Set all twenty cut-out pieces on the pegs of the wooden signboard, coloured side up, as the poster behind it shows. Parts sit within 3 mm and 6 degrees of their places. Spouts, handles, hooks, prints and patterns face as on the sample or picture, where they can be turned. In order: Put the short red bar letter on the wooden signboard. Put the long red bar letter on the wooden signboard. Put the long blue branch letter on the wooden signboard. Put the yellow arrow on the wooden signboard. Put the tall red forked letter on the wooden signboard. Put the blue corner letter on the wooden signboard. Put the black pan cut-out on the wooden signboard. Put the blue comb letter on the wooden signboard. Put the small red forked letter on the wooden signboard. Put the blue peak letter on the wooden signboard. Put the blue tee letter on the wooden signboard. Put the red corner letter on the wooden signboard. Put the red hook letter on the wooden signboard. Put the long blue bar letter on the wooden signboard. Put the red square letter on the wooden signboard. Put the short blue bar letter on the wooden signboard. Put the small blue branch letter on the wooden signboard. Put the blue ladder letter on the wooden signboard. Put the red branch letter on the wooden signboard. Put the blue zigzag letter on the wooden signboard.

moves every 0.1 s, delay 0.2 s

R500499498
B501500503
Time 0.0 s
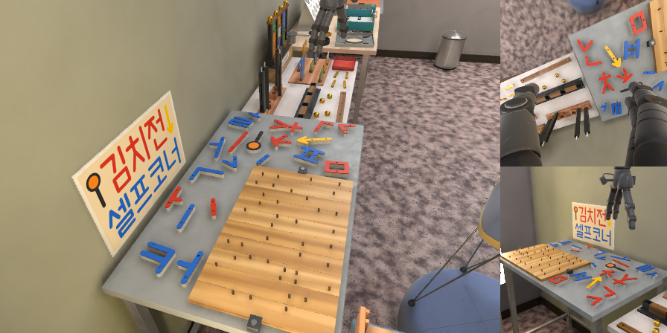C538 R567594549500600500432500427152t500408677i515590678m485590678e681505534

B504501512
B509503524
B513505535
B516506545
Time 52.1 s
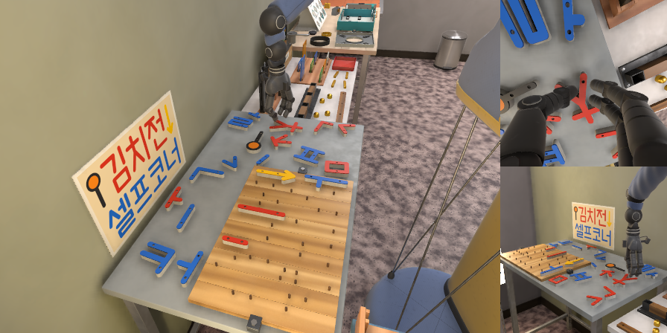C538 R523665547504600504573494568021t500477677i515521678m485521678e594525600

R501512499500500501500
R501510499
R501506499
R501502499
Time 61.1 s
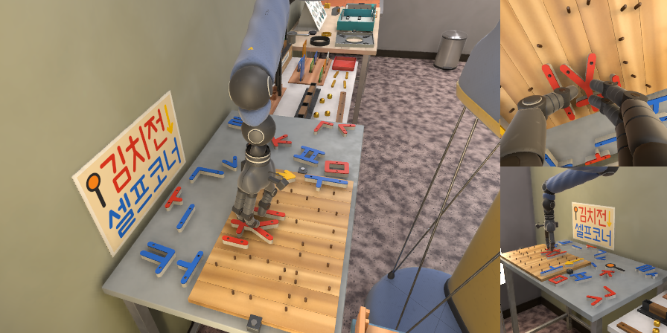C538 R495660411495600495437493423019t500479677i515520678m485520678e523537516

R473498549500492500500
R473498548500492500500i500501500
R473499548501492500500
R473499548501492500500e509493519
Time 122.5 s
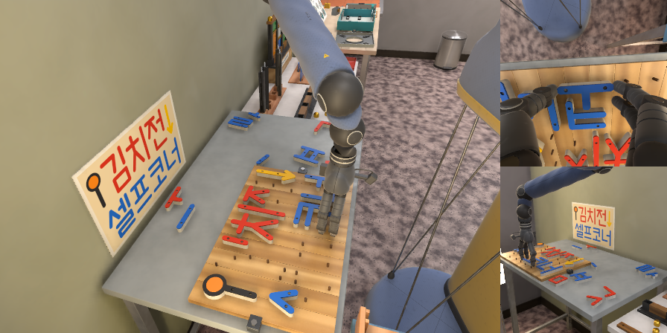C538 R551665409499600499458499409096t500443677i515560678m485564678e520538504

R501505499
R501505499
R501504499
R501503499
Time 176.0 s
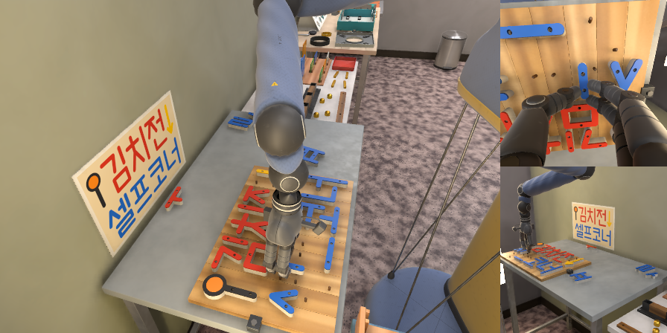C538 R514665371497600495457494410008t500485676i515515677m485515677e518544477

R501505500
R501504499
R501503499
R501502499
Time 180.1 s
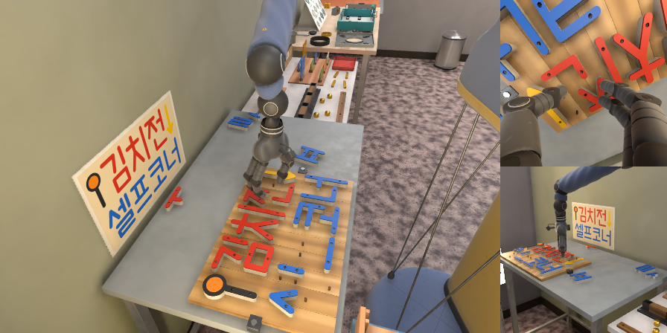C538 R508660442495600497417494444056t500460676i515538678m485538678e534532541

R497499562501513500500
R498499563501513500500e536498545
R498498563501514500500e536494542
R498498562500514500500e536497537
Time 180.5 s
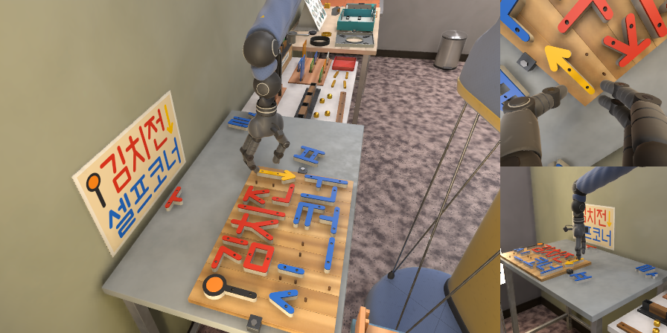C538 R505660474496600498407496465056t500460676i515538678m485538678e548531563

R498499562500514500500e537499535
R497498563501513500500e538504533
R497498563501513499500e537505530
R498499563500514499500e537501528
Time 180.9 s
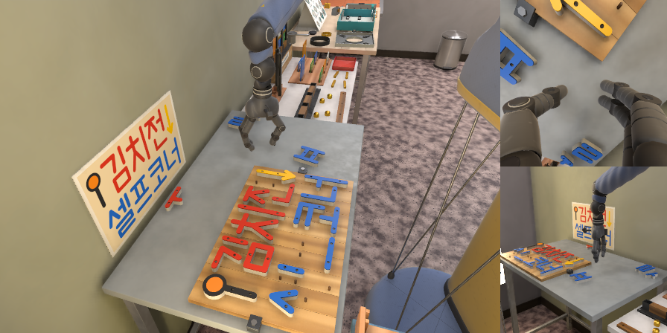C538 R503660498496600499402496482056t500460676i515538678m485538678e564530579

R498499563500514500500e534498524
R498498562501514500500e530497520
R498498562501514500500e528499517
R498499562501513500500e526500515
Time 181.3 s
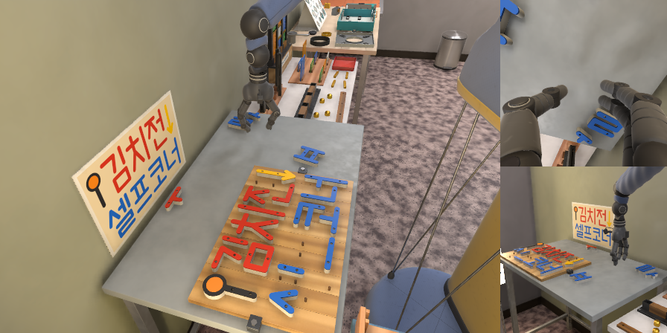C538 R500660530497600500400497507056t500460676i515538678m485538678e579529591

R498500561501513500500e524500513
R498501559501513500500e519502510
R498503551500511500500e514502507
R499506541500509501500e508503504
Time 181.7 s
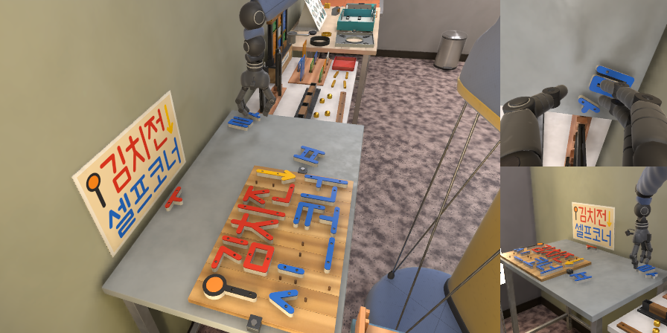C538 R498661557498600500403498526056t500460676i515538678m485538678e589529597

R500506527501506501500e505504502
R501505515501503500500
R500502505501502500500
R500499500
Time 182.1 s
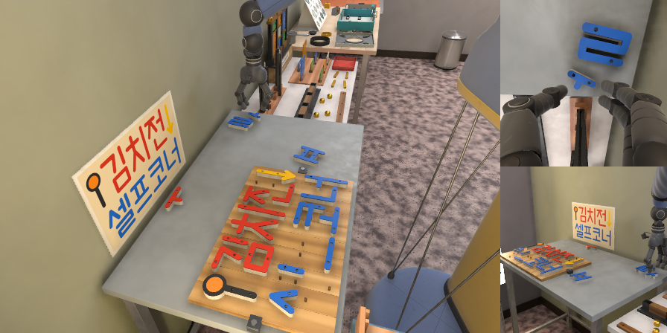C538 R497664568498600500406498534056t500460676i515538678m485538678e592530599

hold
hold
hold
hold
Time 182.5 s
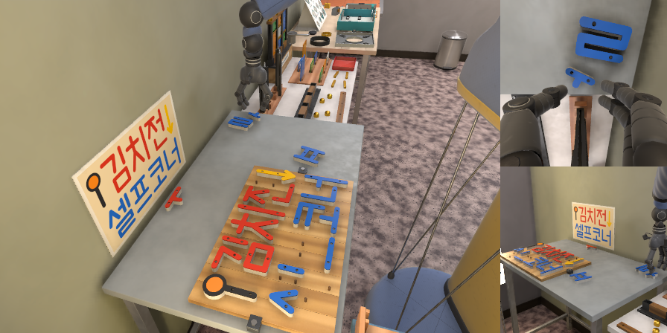C538 R497664568497600501406497534056t500460676i515538678m485538678e592530599

R500498499
R500497498
hold
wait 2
R501504500
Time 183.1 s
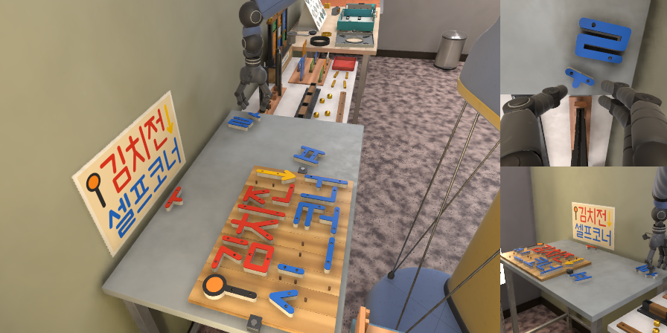C538 R497664568497600501406497534056t500460676i515538678m485538678e592530599

R502510501500499500500
R502513500
R501512499
R501509499
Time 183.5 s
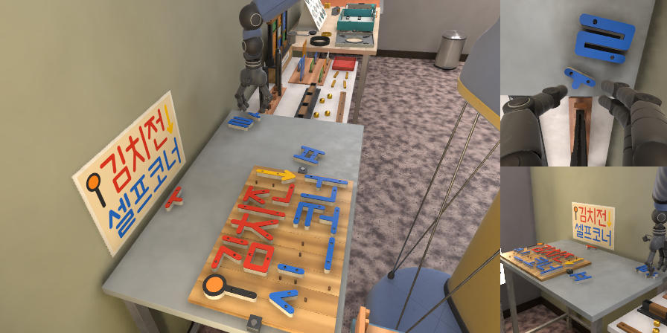C538 R497668569498600501406498533056t500460676i515538678m485538678e591531598

R501506499
R501503499
hold
hold
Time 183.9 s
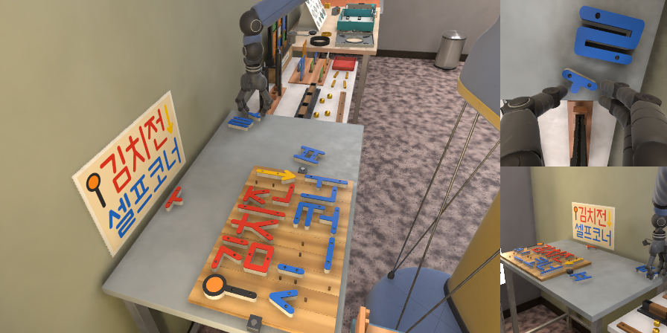C538 R497672569498600501406498533056t500460676i515538678m485538678e591533598

hold
Rt500508500i500495501
hold
Ri500495501
Ri500494500
Ri500493500
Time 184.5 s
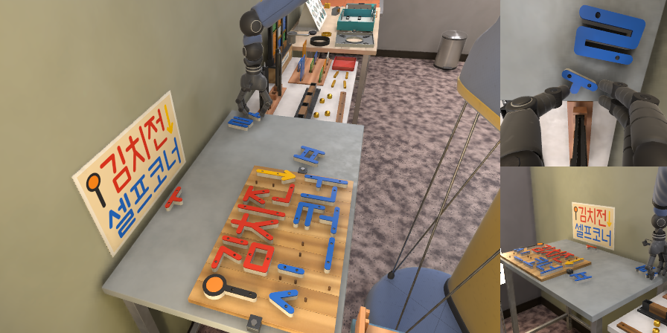C538 R497672569498600501406497533047t500467676i515535679m485538678e591533598

Rt500502501i500493500
Rt500503500i500493499
Rt500505500i500493499
Rt500506499
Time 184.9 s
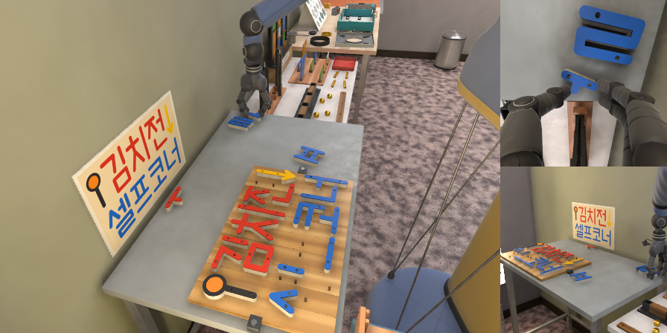C538 R497672569498600501406497533045t500467677i515531680m485538678e591533598

Rt500507498
hold
hold
R501489499
R501480497
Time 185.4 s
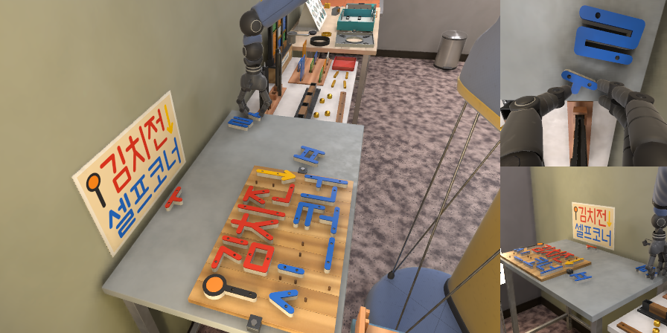C538 R497672569497600501406497533044t500468677i515532680m485538678e591533598

R502474489500496500500e500490501
R503474479500490500500e498489500
R502478464500483500500e493492497
R504485450500476500500e487496494
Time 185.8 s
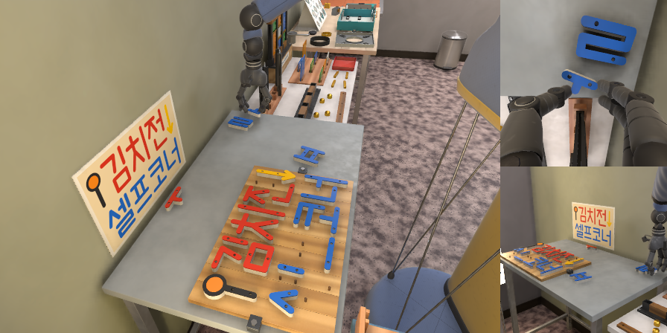C538 R498664566497600500404497529044t500468677i515532680m485538678e592529599

R504492441501472500500e480498490
R504497437501470499500e474501486
R504498435500469499500e473501485
R505499435499469500500e471500483
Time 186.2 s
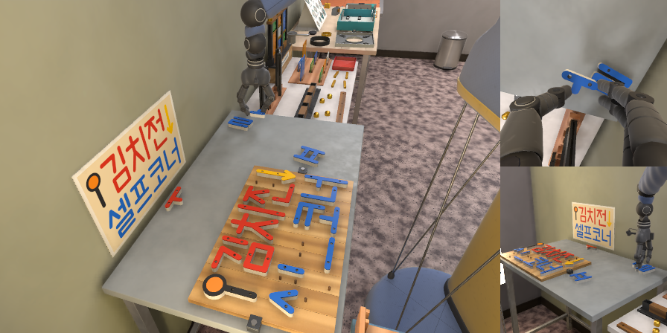C538 R500659544496600500400496492044t500468677i515532680m485538678e584527595

R505498436499469500500
R505498436500469499500
R505498435500469499500e464501474
R505499435500469500500e464500472
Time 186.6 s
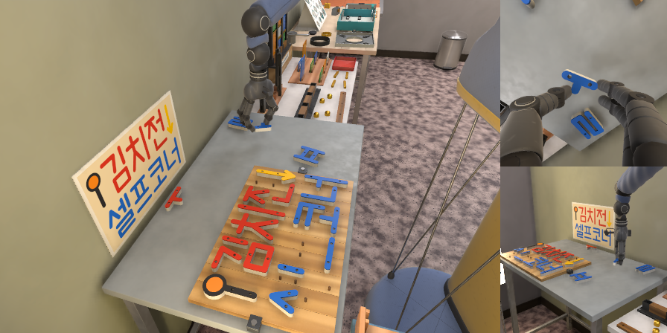C538 R503659512497600499419497442044t500468677i515532680m485538678e571527585

R504499436499469500500e464502469
R505499435499469500500e465503468
R504498435500469500500e463500464
R505499436500469500500e463502460
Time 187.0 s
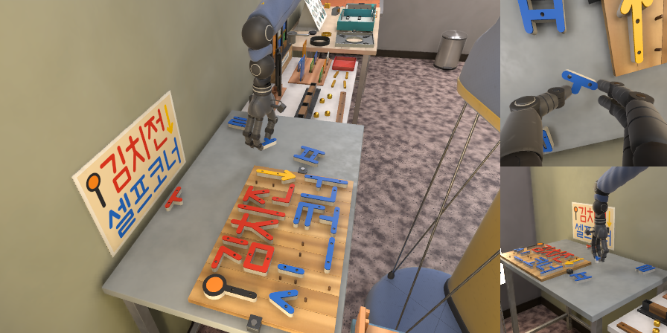C538 R505659484498600498455497411044t500468677i515532680m485538678e555527571

R505498436500469499500e464502457
R505498436500470499500e465502454
R505498435499470500500e467501452
R505499436499469500500e469499450
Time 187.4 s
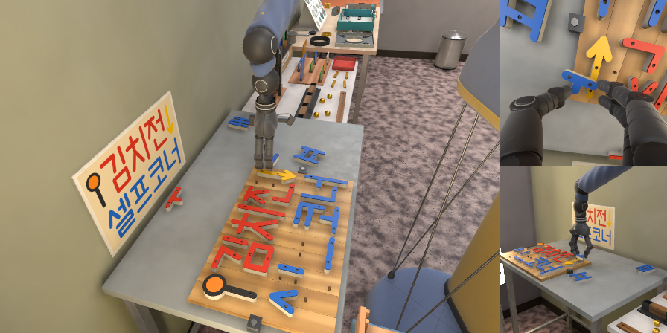C538 R508659459500600498495498400044t500468677i515532680m485538678e539527550

R504498436500469500500
R504498435500469500500
R505499435499469500500e476499444
R505499436499470500500
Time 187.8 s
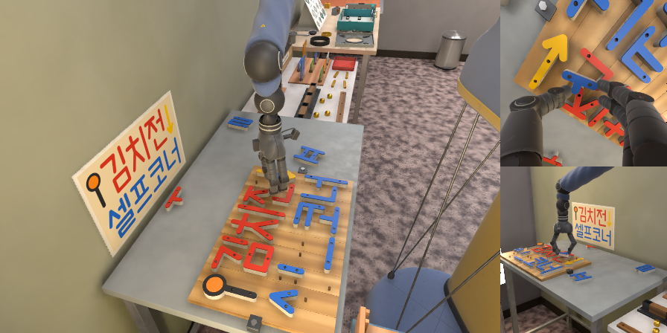C538 R511659431501600498541498409044t500468677i515532680m485538678e526526525

R505498436500470501500
R506498435500469501500e484497437
R505499435500469500500
R504499436500469500500
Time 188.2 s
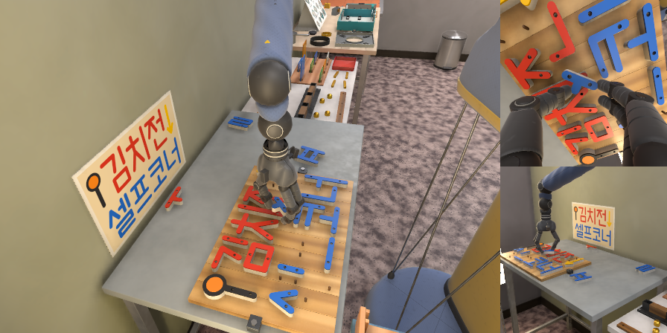C538 R514659399502600499582498443044t500468677i515532680m485538678e518525497

R505500437499470500500e494497437
R505501439499471500500
R504504447499474501500
R503507457500479501500
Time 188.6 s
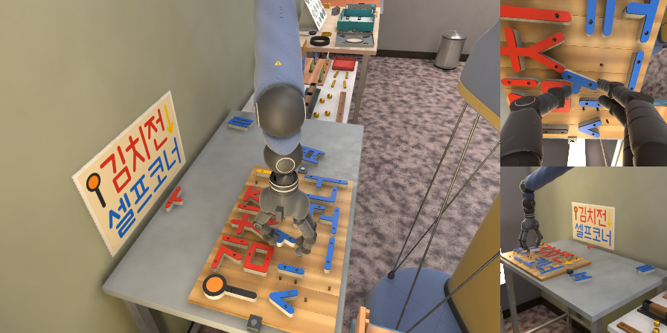C538 R516659375503600500598497480044t500468677i515532680m485538678e516523468

R502507472500487501500
R502506484499493500500
R501503494499497500500
hold
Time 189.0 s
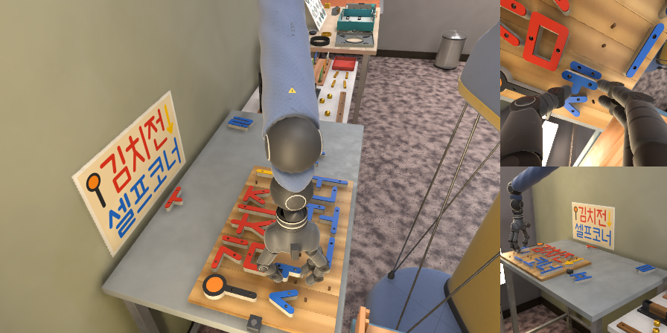C538 R518663358503600501600497509044t500468677i515532680m485538678e518525453

hold
hold
hold
R501500500
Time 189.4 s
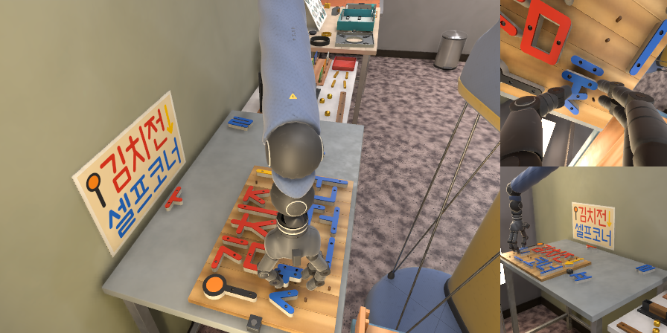C538 R518663358503600500600497509044t500468677i515532680m485538678e518525453

hold
hold
R502499500
hold
hold
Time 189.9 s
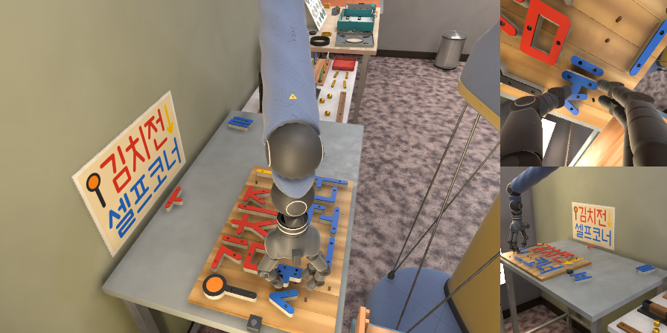C538 R518664358503600500600497509044t500468677i515532680m485538678e518525453

R501499499501502500500
R501499499501505500500
R501500499501505500500
hold
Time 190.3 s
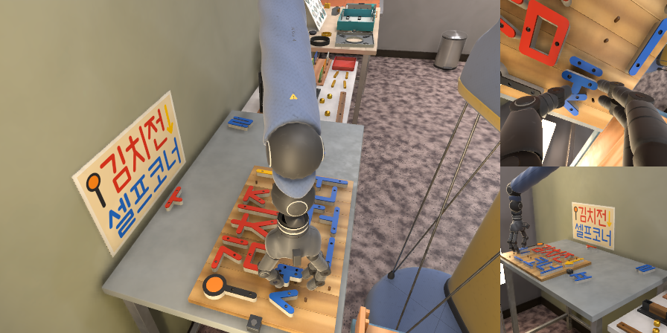C538 R518664358503600501600497505044t500468677i515532680m485538678e518525453

R501501500
R501502500
R501503499
R500504499
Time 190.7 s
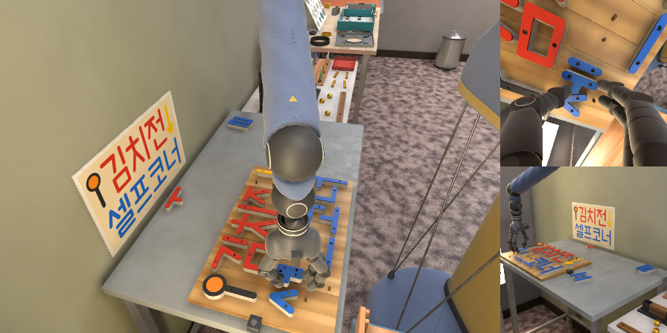C538 R518665358503600501600497504044t500468677i515532680m485538678e518526453

R500505500
R501505500
R501504499
R501503499e500502496
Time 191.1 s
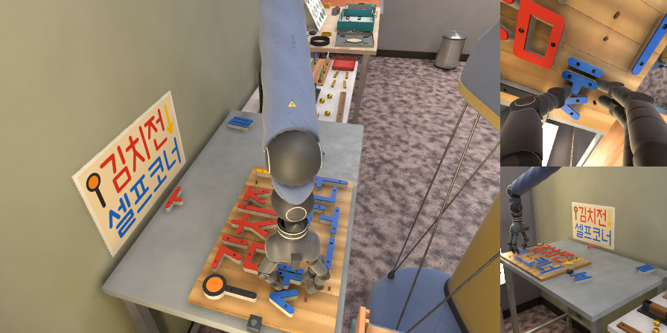C538 R518667358503600501600497504044t500468677i515532680m485538678e518528452

R501502500e500501497
hold
hold
hold
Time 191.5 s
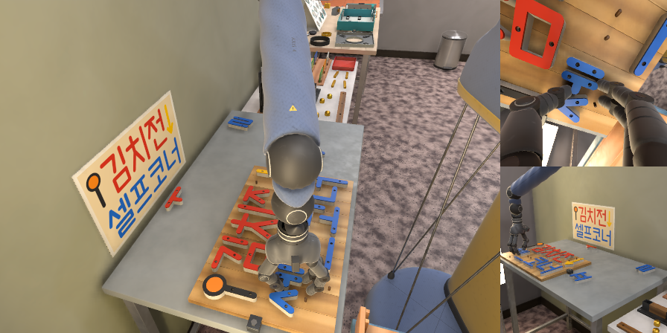C538 R518668358503600501600497504044t500468677i515532680m485538678e518528452

Rt500496500i500499500
Rt500492500i500504500
Rt500491500i500505500
Rt500493500i500506500
Rt500497500i500501500
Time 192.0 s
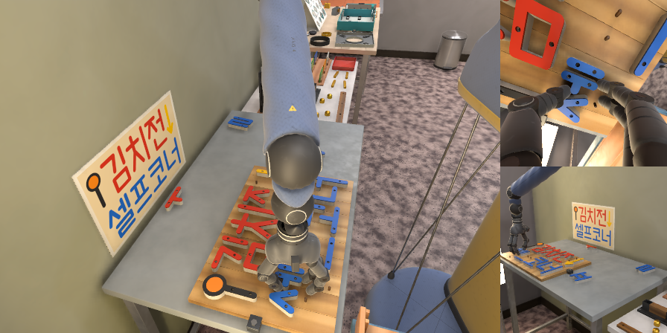C538 R518668358503600501600497504050t500464677i515534680m485538678e518528452

Rt500502500i500498500
Rt500507500i500497500
Rt500509500
Rt500509500
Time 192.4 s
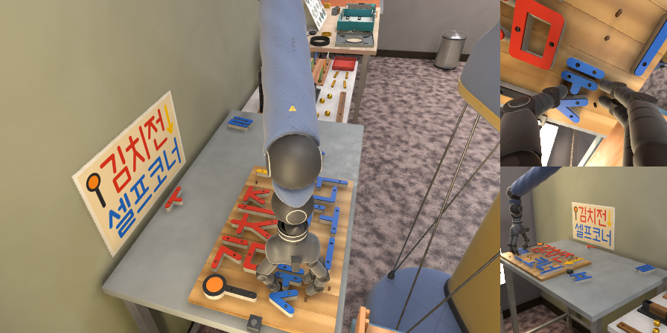C538 R518668358503600501600497504051t500464677i515535680m485538678e518528452

Rt500507500i500499500
Rt500503500
Rt500499500
Rt500494499i500498500
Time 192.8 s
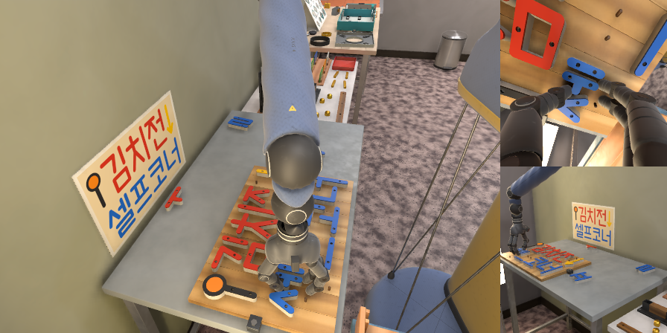C538 R518668358503600501600497504045t500469677i515535680m485538678e518528452

Rt500493499
R501493499t500493499i500499500
R501487499t500498500
R501490499t500501501i500502499
Rt500503501
